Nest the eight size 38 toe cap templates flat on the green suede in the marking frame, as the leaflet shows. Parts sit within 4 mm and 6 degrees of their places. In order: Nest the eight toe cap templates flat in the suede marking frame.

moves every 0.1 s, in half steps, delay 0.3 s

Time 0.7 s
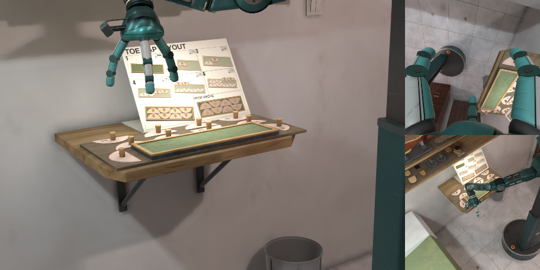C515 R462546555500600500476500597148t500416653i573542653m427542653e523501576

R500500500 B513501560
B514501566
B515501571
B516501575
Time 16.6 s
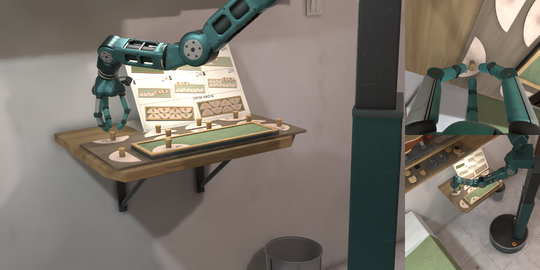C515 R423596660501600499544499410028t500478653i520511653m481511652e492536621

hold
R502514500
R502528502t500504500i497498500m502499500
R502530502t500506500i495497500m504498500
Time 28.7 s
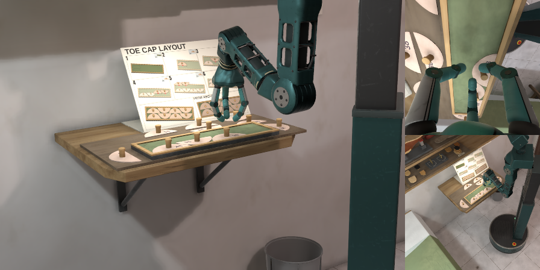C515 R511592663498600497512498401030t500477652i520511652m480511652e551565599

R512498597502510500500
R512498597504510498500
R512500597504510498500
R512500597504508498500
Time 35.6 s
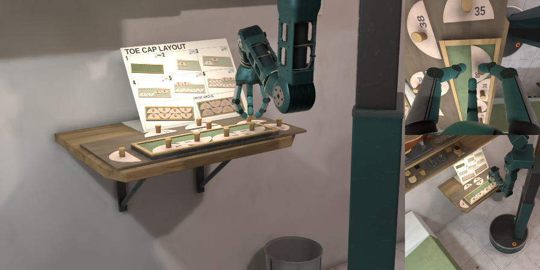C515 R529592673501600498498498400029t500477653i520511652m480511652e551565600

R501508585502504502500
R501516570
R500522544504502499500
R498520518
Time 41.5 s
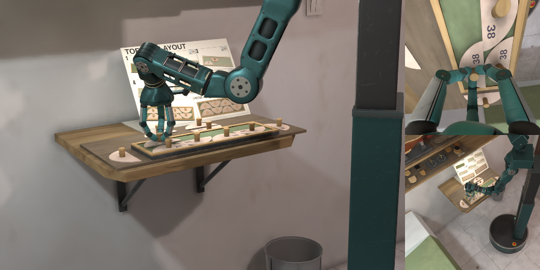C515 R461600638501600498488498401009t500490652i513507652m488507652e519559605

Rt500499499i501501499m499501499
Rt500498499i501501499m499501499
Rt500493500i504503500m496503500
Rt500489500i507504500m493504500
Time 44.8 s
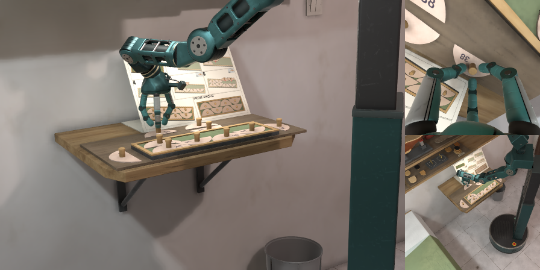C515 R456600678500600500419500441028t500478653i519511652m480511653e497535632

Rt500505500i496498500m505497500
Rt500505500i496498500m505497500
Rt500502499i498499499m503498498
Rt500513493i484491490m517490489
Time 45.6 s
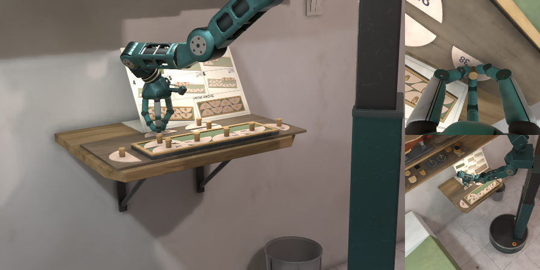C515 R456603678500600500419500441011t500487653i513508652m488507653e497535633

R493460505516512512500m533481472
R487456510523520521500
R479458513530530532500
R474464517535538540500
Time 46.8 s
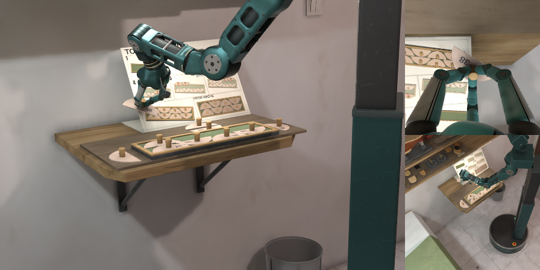C515 R444584687461578548409460490009t500488652i513507652m490506652e506547625

R505504489463544543500
R516510484461544541500
R525512477460546537500
R530512470460546533500
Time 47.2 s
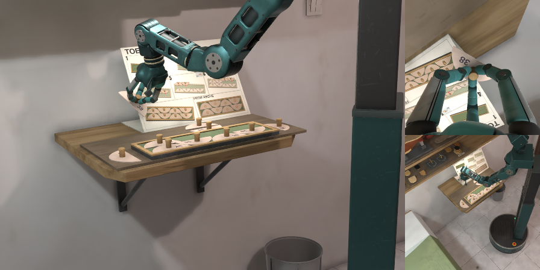C515 R441582688453573550431434531009t500488652i513507651m490506652e508546628

R536514463457548530500
R541512460455550524500
R547508458454550516500
R551506455453552510500
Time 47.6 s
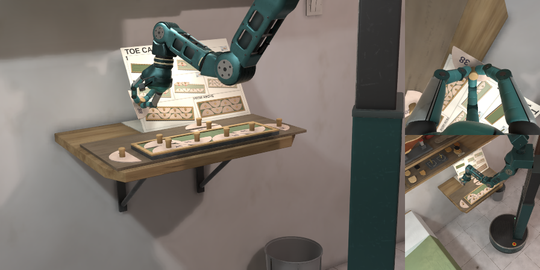C515 R445584683449572546469434568009t500488652i513507651m490506652e517552628

R552508453452554506500
R553508455454554502500
R551506455455554496500
R551508455454556490500
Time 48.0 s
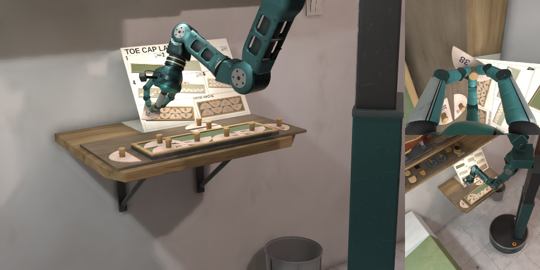C515 R455586673455581539508460591009t500488652i513507651m490506652e526557623

R549510457458556485500
R549510459461556481500
R546516462465554476500t500526483i467481472m533482472
R542522464468548474500
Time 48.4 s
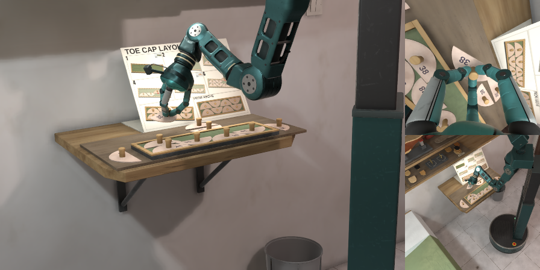C515 R467588663471592525546491588009t500488652i513507651m490506652e532560619

R531526474477536479500
R518528484486524486500m533482472
R509526493493512493500m533482472
R504524498m533482472
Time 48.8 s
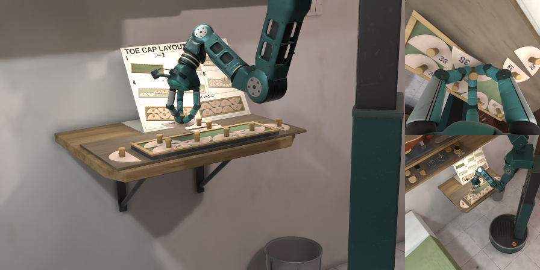C515 R477591654493600506577502564009t500488652i513507651m490506652e535562616

R500516500m533482472
R500508500m533483472
R500504500m533483472
Rm533483472
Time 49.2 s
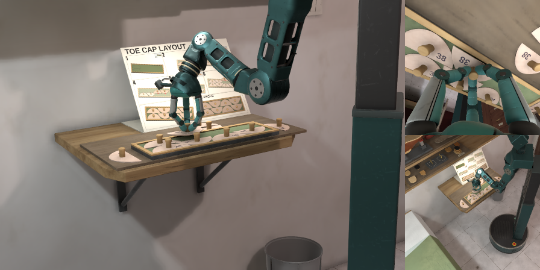C515 R480597651500600499584500555009t500488652i513507651m490506652e536562615

R498502500m533483472
Rm533483472
Rm533483472
Rm533483472
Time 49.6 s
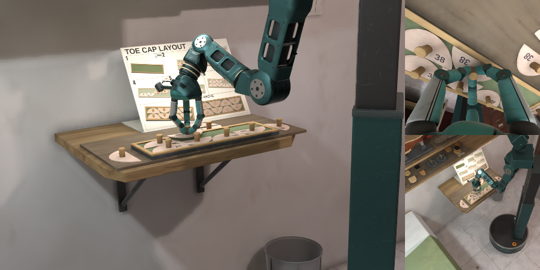C515 R480598651500600500584500555009t500488652i513507651m490506652e537562614

Rm533483472
R502500498502498500500m533483472
R501502496m533483472
R499506496m533483472
R500508498t500520488i474485481m527486481
R500506498t500507497i490494495m510495495
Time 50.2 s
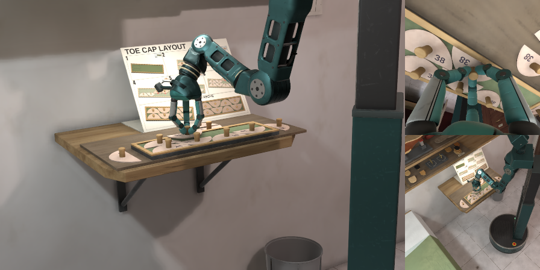C515 R480599651500600500583500555009t500488652i513507651m490506652e537562614

R500504500t500499500i501500500m499500500
R500504500t500499500
Rt500499499i501501499m499501499
Rt500498499i501501499m499501499
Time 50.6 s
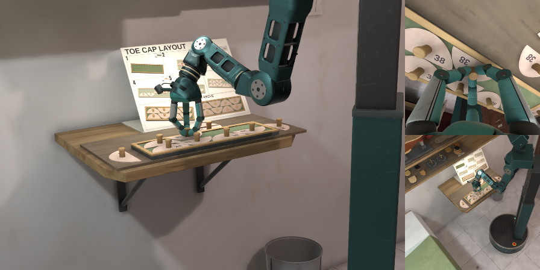C515 R480600651500600501583500556010t500488652i513507652m489506652e537563614

Rt500494500i505503500m495503500
Rt500492500i507504500m493504500
Rt500494501i505503501
R500496500i501501501
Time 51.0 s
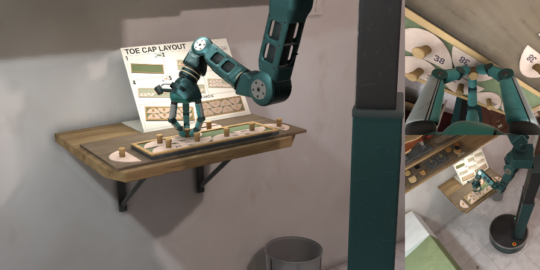C515 R480600651500600501583500556016t500485652i515509651m487508652e537563613

R500474500
R501452504500502500500
R504456530500518500500
R507474558500536500500
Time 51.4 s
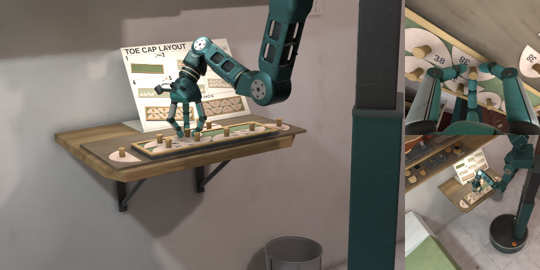C515 R480600650500600500583500556029t500478652i520512652m480511652e537563614

R512490579500548500500
R514498591500554500500
R516500595500558500500
R516500595500558500500
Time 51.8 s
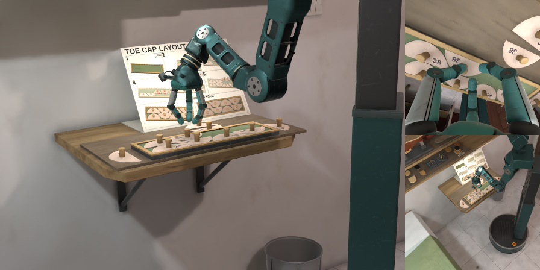C515 R481592659500600501592500540029t500478653i520511653m480511652e535561618

R514500595500558500500
R514502593502558500500
R513510585502552500500
R511518571502542500500
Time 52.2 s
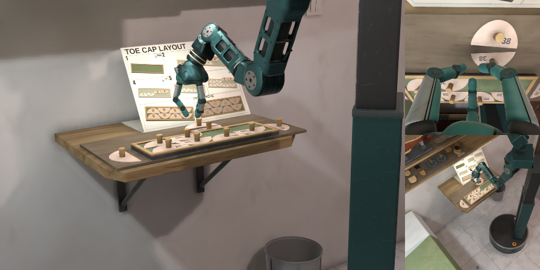C515 R485592679500600499600500497029t500478653i520511653m480511652e534559626

R508520543502526500500
R502520518502512500500
R501514504
R500508498
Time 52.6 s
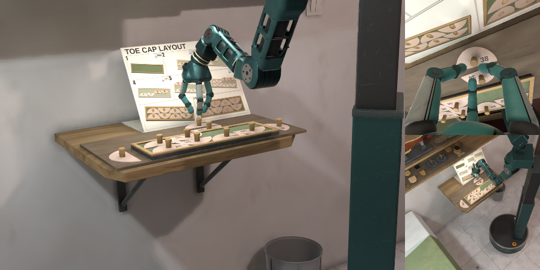C515 R488594696500600499593500463029t500478653i520511653m480511652e533555633

hold
hold
hold
R498514498
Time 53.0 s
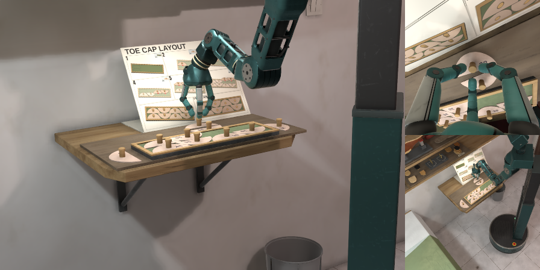C515 R488597697500600499592500460029t500478653i520511653m480511652e533555634

R498526498t500503500i497499500m501499501
R500530498t500505500i496497500m503498501
R500524498t500505500i495497500m504498500
R500514498t500505500i495497500m505497500
Rt500505500i495497500m505497500
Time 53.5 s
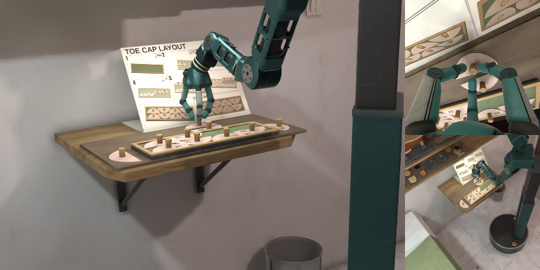C515 R488599697500600500592500460029t500478653i520511653m480511652e534555633

Rt500505500i495497500m505497500
Rt500505500i495497500m505497500
R500498500t500502499i497498499m502499499
R500492500t500512494i484491490m515491491
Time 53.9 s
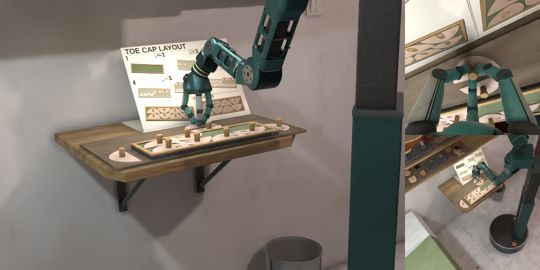C515 R488603697500600500592500460016t500485653i514508653m485509653e534556632

R500482500t500522486i472484478m528484479
R502468498t500529480i465480469m535480470
R505458491
R511452474
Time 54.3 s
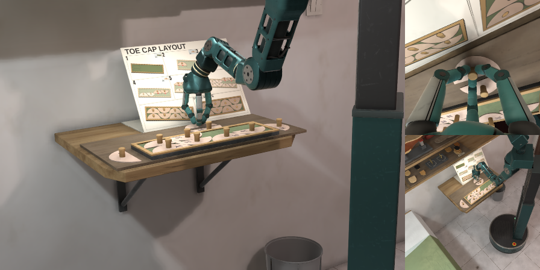C515 R488603697500600500592500460012t500487653i512507653m487507653e534556632

R518456453500498500500t500527482i467481471
R526474434500496500500
R532492421500496498500
R533500415498494498500
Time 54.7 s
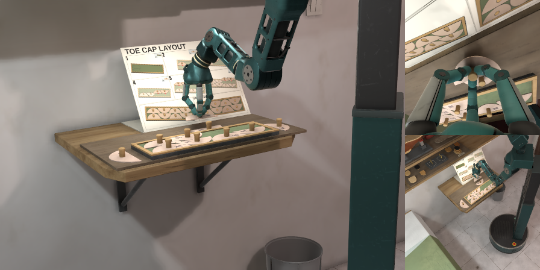C515 R489594694500600500592500460009t500488652i511506652m488507652e534556631

R533502415498494500500
R534506419498496500500
R529512428498496498500
R520520449
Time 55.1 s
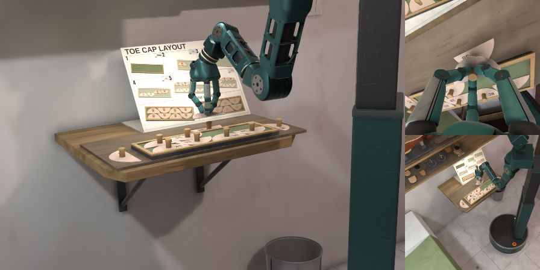C515 R495591678500600500593500463009t500488652i511506652m488507652e540562619

R511526472500498500500
R505526489
R502524498
R500516500
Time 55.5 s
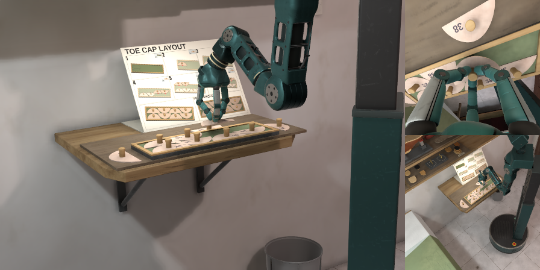C515 R501593663500600500594500466009t500488652i511506652m488507652e547565606

R500510500
hold
R500502500
hold
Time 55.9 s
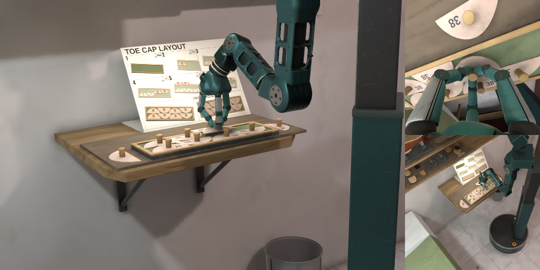C515 R502598662500600500594500467009t500488652i511506652m488507652e549565603

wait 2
R500502502500504498500
R500504502500508498500
R498506502500506498500
R500508500t500520488i473485480m527484480
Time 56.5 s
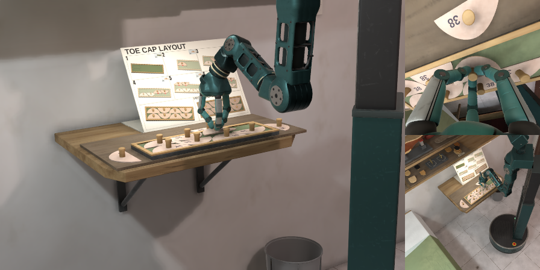C515 R502599662500600500594500467009t500488652i511506652m488507652e549565602

R500506500t500507497i490494495m510494495
R500504500t500499500i501500500m499500500
R500502500t500499500
R500502500t500499499i501501499m499501499
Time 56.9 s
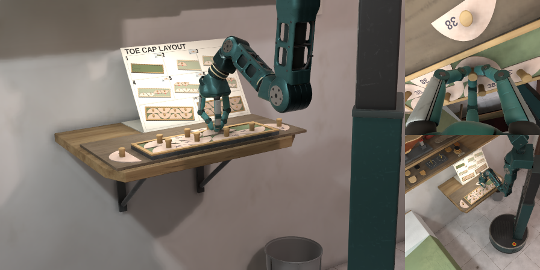C515 R502600662501600500593499463009t500488652i511506652m488507652e549565603

Rt500499499i501501499m499501499
Rt500495500i505503500m496503500
Rt500491500i508504500m493504500
Rt500493500i506503500m495503500
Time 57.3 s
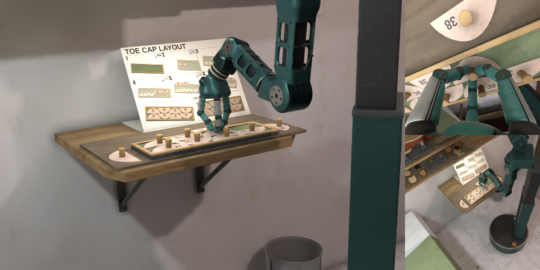C515 R502601662501600500593499463014t500486652i513507653m486508653e549565602

Rm498501500
R500496500
R500472500
R499452504
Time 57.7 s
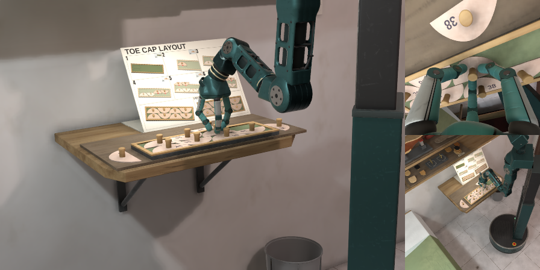C515 R502601662501600500593499463028t500478652i519511652m480511652e549565602

R493456525
R488474550500502500500
R483488569498504500500
R477498575500504502500
